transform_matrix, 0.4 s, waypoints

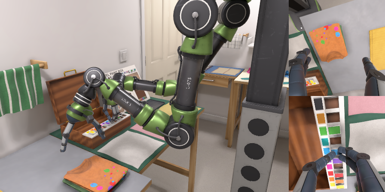R 616 28 98, 0 0 -100, -100 1 0, 5, tips 0 -11 145, 12 11 147, -12 11 147. L 416 400 210, 0 0 -100, 34 94 0, 126, tips 0 75 145, 12 -74 147, -12 -74 147. Base. Camera -168 873 640, 52 -78 -34, -84 -54 -2
right matrix: -0.008 -1.000 0.004 0.616 -1.000 0.008 -0.002 0.028 0.002 -0.004 -1.000 0.098; gripper: 0.005; thumb: 0.000 -0.011 0.145; index: 0.012 0.011 0.147; middle: -0.012 0.011 0.147
left matrix: -0.939 0.344 0.002 0.416 0.344 0.939 -0.004 0.400 -0.003 -0.003 -1.000 0.210; gripper: 0.126; thumb: 0.000 0.075 0.145; index: 0.012 -0.074 0.147; middle: -0.012 -0.074 0.147
base: 0.000 0.000 0.000

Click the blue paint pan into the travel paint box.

right matrix: -0.008 -1.000 -0.001 0.616 -1.000 0.008 -0.002 0.027 0.002 0.001 -1.000 0.084; thumb: 0.000 -0.012 0.146; index: 0.012 0.010 0.147; middle: -0.012 0.010 0.146
left matrix: -0.939 0.344 0.001 0.417 0.344 0.939 -0.003 0.400 -0.002 -0.003 -1.000 0.209
